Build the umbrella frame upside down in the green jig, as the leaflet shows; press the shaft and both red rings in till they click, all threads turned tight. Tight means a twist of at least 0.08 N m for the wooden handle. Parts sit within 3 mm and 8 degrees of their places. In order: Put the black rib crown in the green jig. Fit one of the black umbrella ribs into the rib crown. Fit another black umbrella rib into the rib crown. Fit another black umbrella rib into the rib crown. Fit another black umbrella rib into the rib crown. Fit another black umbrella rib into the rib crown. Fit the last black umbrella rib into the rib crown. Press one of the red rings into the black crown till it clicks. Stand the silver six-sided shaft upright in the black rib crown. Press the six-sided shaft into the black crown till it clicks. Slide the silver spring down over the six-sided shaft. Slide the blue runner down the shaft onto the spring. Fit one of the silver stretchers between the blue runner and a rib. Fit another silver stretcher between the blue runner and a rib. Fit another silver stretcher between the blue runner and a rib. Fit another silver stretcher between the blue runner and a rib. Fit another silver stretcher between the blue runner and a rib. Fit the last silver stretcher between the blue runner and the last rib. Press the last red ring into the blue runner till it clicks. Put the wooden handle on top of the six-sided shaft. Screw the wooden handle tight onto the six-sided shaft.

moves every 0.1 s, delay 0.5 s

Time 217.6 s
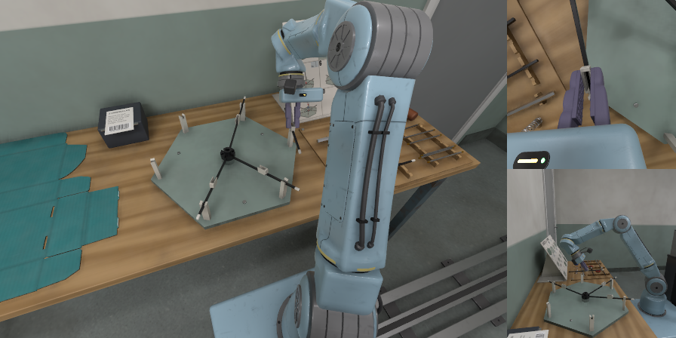C549 R524604377510582443402499482009e538535332

R495501501500470500500
R494501502500471499500
R493501502500470499500
R493501502500470499500
R493501502500470499500
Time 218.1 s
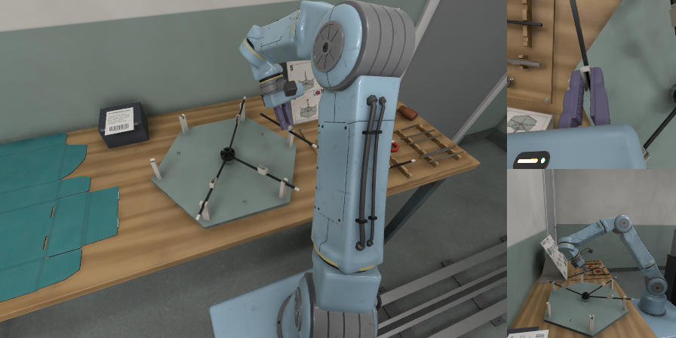C549 R521605377540581456427499432009e533534331

R493503502500470499500e500494487
R492502502500470500500e502493486
R493505503500471500500e502493486
R492507502500472499500e501493487
R493510502500477499500
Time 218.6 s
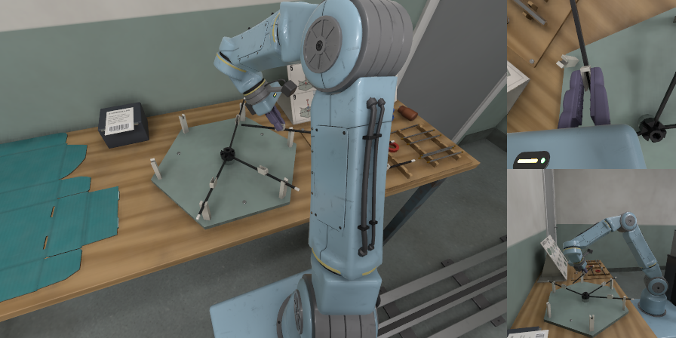C549 R517606379558580484475499403009e529531325

R495510501501484500500
R497507501501492501500
R499502500500498501500
hold
hold
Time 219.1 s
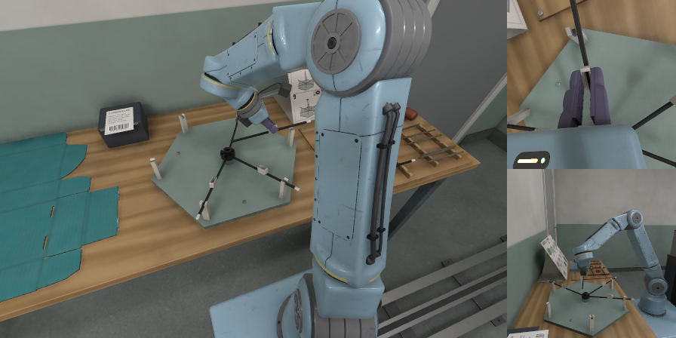C549 R513609380559579515526499404009e530528319

R501502500
R501505500
R501509500
R500511500499500499500
R500508500500500500500
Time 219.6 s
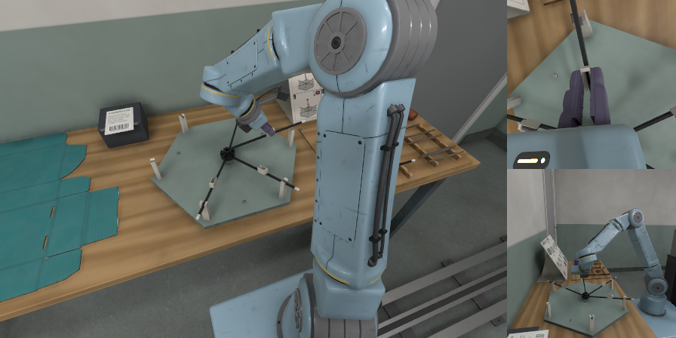C549 R513610380557579520533500406009e530527318

R500505500502500500500
hold
hold
R500500500500500500500
R500500500
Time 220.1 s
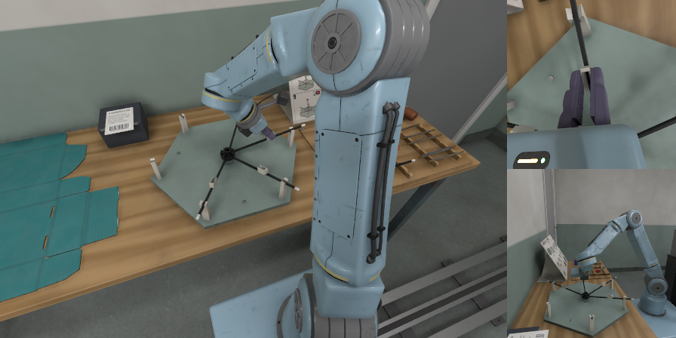C549 R513615380558579520533499406009e530529320

R500500500500500500510
R500500500500500500507
hold
hold
hold
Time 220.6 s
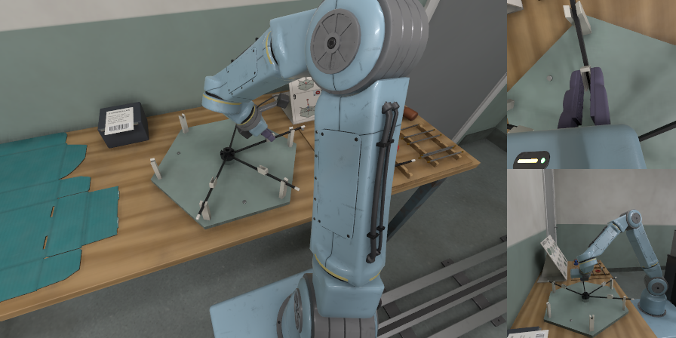C549 R513615380558579521533501406009e530529320

R499498498
R498495496
R497487493500500501500
R500481491499500503500
R518484488497500507500
R537492487496500510500
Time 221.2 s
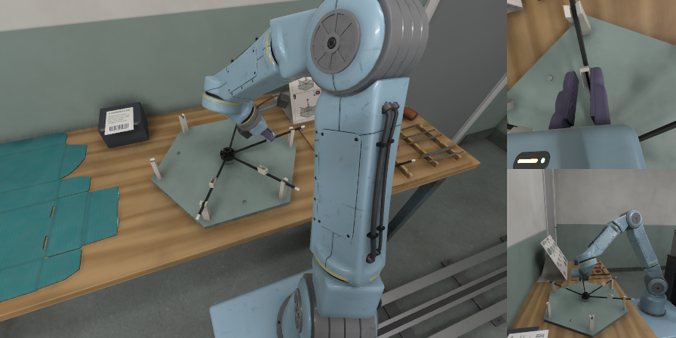C549 R513615379558579521533501406016e530528320

R548497487496500511500
R548500488496500511500
R549502488496500511500
R549502488496500511500
R548502489496500511500
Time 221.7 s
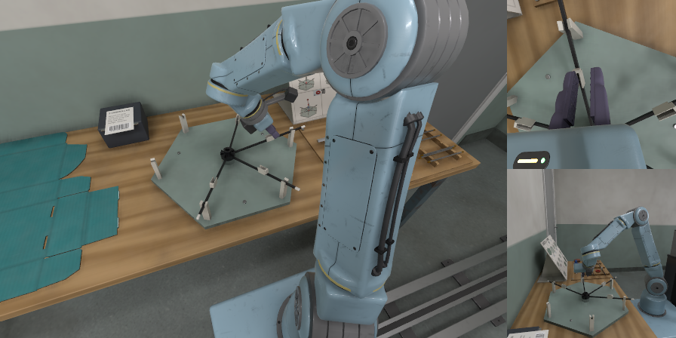C549 R520608374550585518533500406016e534523307

R548502489496500511500
R549503489496500511500
R549503489496500511500
R548503489496500510500
R548504489496500510500
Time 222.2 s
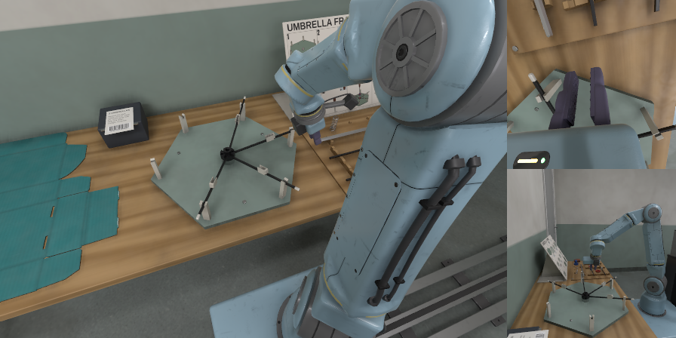C549 R546609368532594511534500406016e538519292

R547506489496500510500
R545510490497500510500e531506509
R534512492497500508500
R522512494498500505500
R509507498
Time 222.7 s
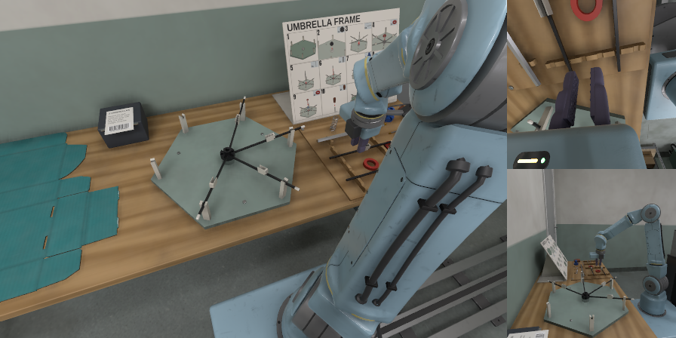C549 R572610362512599504533500406016e546520292

R503502499
hold
hold
R500510501
R500519501
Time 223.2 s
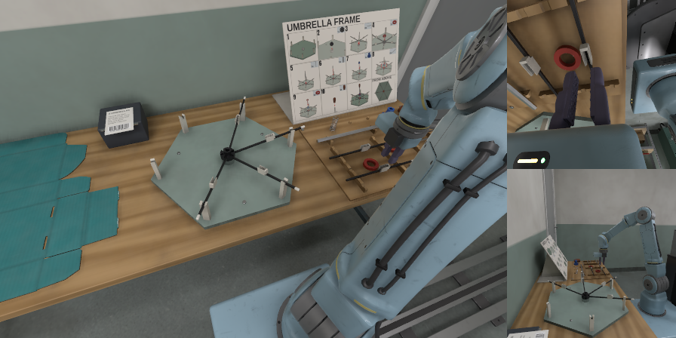C549 R588616359500600500533500406016e557523296

R500523501
R500519500
R500513501
R500506502
hold
hold
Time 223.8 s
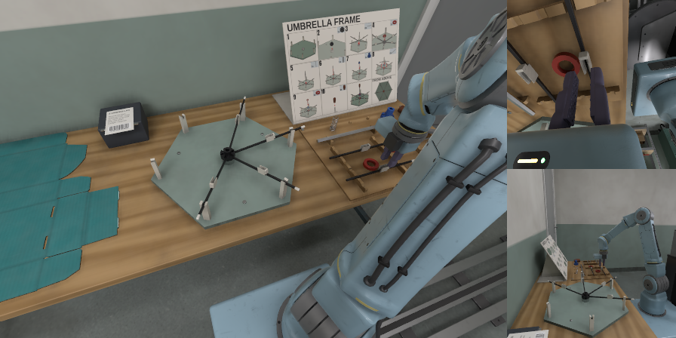C549 R588621359500600500533500406016e560524298

R500500500500500500484
hold
hold
hold
hold
